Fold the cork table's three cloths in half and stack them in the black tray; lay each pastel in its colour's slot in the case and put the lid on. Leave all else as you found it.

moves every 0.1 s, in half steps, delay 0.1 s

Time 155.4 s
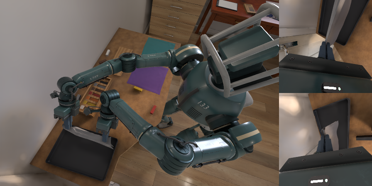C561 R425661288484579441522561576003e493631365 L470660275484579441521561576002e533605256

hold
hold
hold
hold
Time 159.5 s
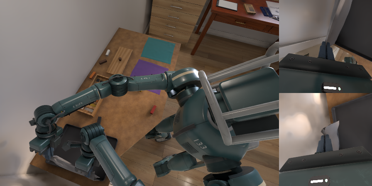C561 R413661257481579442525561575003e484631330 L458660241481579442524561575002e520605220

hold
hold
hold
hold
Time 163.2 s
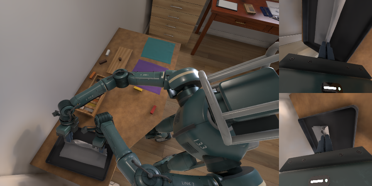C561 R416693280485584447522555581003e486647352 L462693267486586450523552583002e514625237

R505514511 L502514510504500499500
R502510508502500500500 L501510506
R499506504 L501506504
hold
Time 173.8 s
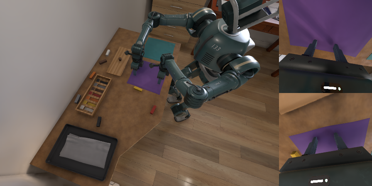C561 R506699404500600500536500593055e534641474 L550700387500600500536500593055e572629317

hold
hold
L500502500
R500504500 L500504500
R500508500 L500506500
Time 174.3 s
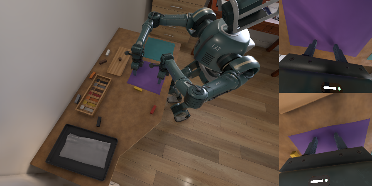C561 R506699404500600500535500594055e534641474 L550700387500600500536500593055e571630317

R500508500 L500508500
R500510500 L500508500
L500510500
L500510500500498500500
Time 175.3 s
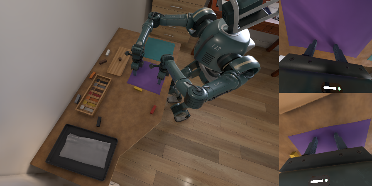C561 R506700404499600500535500594055e534641474 L550701387500600500536500593055e572630317

hold
hold
hold
R500510502502500500495 L500506500500500498494
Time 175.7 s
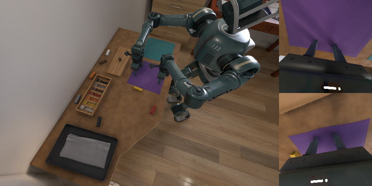C561 R506700404500600500535500594050e534641473 L550701388500600500536500593051e572630317

hold
L500508498
hold
R501510504501500498494 L500508500500500500494
hold
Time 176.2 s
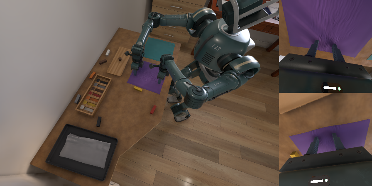C561 R506700404499600500535500594042e534641473 L550701387500600500536500593042e571630317

L500508500
hold
R501512504502502500494 L500508500500500500495
hold
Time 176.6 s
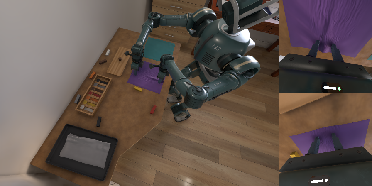C561 R506700404499600500536501593035e534641474 L550701388500600500536500593036e571630317

R501510504501500498500
hold
R500510502501500498495 L500508498500500500494
hold
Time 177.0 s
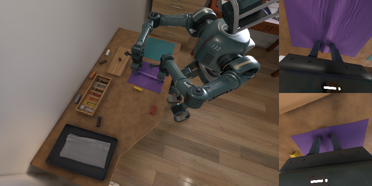C561 R506700404500600500536500593031e534641473 L550701388500600501536500593031e572630317

hold
R501512504
R501512504502500500494 L500508500500500498494
R501510504
L500508500500500500500
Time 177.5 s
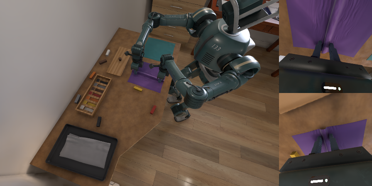C561 R506700404500600500535500593025e534641473 L550701388500600500536500593025e571630317

hold
R500512502500500498494 L500508498500500500495
hold
R501510504
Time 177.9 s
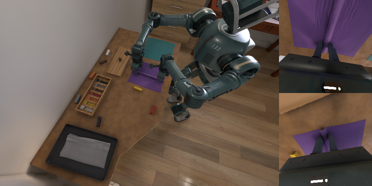C561 R506700404500600499535501593020e534641474 L550701388500600500536500593021e572630317

hold
R500510502502500500495 L500508500500500500494
hold
hold
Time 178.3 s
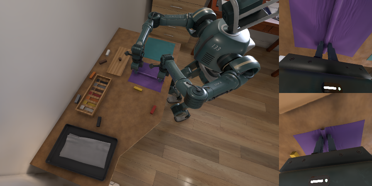C561 R506700404500600500535500594015e534641474 L550701388500600501536500593016e572630317

hold
R500512502501500498495 L500510498500500498494
hold
R500510502 L500508500
hold
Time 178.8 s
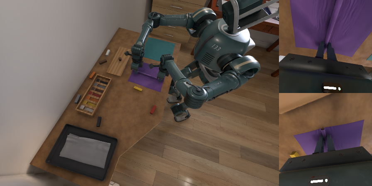C561 R506700404500600500535500594011e534641473 L550701388500600500536500593011e571630317

R500510502500500500496 L500508500500500500496
L500508500500500500504
R501512504
hold
R500510502501500498495 L501508498500500500490
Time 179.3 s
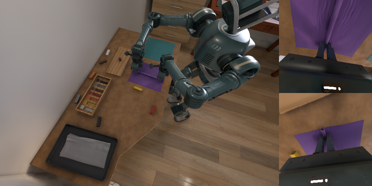C561 R506700404499600499535501594010e534641474 L550701388500600500536500593010e571630317

hold
R500512502
hold
R500510502
L500510498
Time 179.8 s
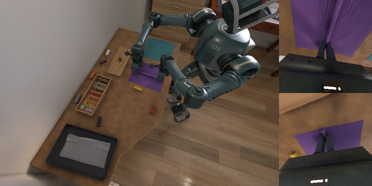C561 R506700404500600500535500594008e534641474 L550701388500600501536499593008e572630317

hold
hold
L500508498
hold
R500512502
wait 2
R500502502 L500500498
R500492502 L500488498
R500476502 L500474500
R500460500 L502460501
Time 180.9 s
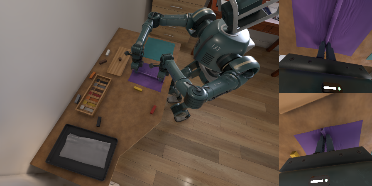C561 R506698404500600500535500594008e534640474 L550698387500600501536500593007e572629316

R500454500 L500452500498500500500
R498448499498502500500 L498450499496500501500
R496444499496502501500 L498446500496500501500
R496442499495500503500 L498442500494500501500
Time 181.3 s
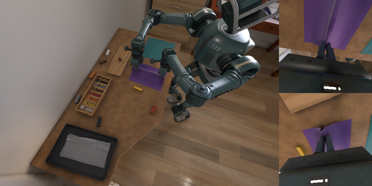C561 R506686404500600498536502593008e534635474 L550687387499600499536502593007e572623317

R496442501495500503500 L496442499494500501500
R494446499494500501500 L494446499494500501500
R492452500494500501500 L492452502492500502500
R490460500492500502500 L492460502492500502500
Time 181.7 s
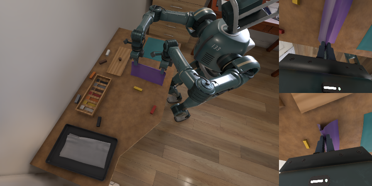C561 R504674404498600494536506593008e535630476 L549675387498600494536507593007e573616319

R489470498488498503500 L489468498488498503500
R485478496485498506500 L486476495485498506500
R480480493483498506500 L482478494483498506500
R475480490483498506500 L476478494483498506500
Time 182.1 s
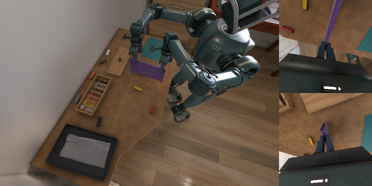C561 R501668403495598483534518592008e535629479 L546668387495598483534518592008e572611324

R471482489483498506500 L471480489483496506500
R466482486483496506500 L468482487483496506500
R458484481483496506500 L461482485481498507500e499478529
R456484478483498506500 L457482484481498505500e499478531
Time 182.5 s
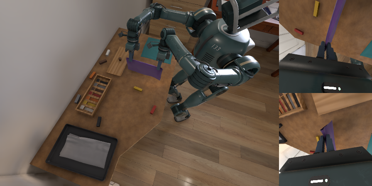C561 R494664400491595470531531590008e535630479 L538664384491595470531531590008e571606331

R451486477483498506500 L455482482483498504500e502474533
R447486476481498509500 L450486481483498506500e503472536
R444488474481498509500 L445486478481496509500e500482535
R440490473483498506500 L443488477483496506500e496496534
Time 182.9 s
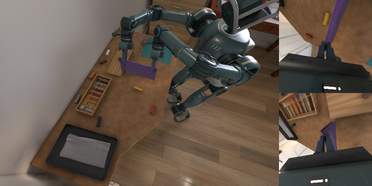C561 R482661395487590458527544585008e534631475 L527661380488589457527545585008e571601338

R435490470483498506500 L439490476483498506500
R433490469483498506500 L436490474483498506500
R435492470483498508500 L439494478483498506500
R440494473485498508500 L443496479485498506500
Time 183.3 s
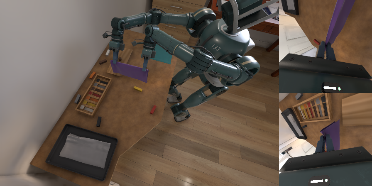C561 R468659388485583446524556579008e533631463 L514658374485583446523556579008e569603347

R452498481489498505500 L456498482489498505500
R466498486493500504500 L468500487492500502500
R480498493 L484500494496500501500
L496502499
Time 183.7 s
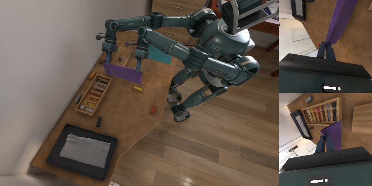C561 R460659384484579441521561576008e534630452 L506658372484579440521562576008e568606351

hold
hold
hold
hold
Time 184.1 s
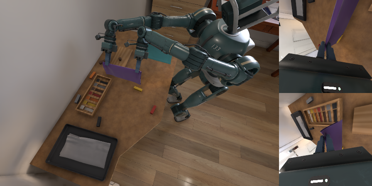C561 R460659384484579441521561576008e535629452 L506658372484579440521562576008e568606351

hold
hold
B501501500
B503504500
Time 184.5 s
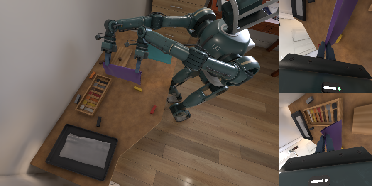C561 R460659385484579441521561576008e534629452 L506658372484579441521562576008e568606351

B505507500
B507510500
B510513500
B512516500
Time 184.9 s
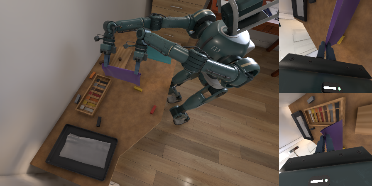C561 R458659380484579441521561576008e532629447 L504658367484579440521562576008e566606346

L500500498 B514519500
B516521500
B519524500
B521526500
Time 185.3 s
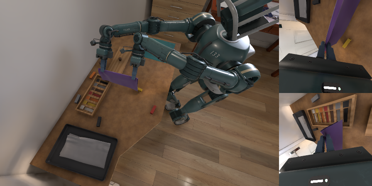C561 R454659369484579441522561576008e528629436 L500658356484579440521562576008e561606336

B522529500
B523531500
R500500500 B524532500
B526534500
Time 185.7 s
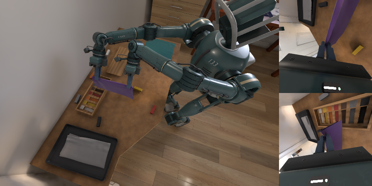C561 R447659353484579441521561576008e521629420 L493658340484579441521562576008e555606320

B527536500
B528537500
B529537501
B529538501
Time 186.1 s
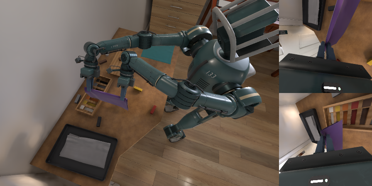C561 R440659334484579441521561576008e514630402 L485658321484579441521562576008e547606301

B529539500
B529539500
B530538500
B529538500
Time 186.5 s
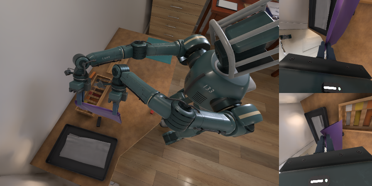C561 R431659314484579441521561576008e505630382 L477658301484579441521562576008e539606281

B529538500
B528537500
B527535500
B526534500
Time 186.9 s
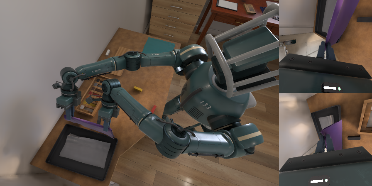C561 R423659295484579441521561576008e497630363 L469658282484579441521562576008e531606262

B525533500
B523531500
B522529500
B520526500
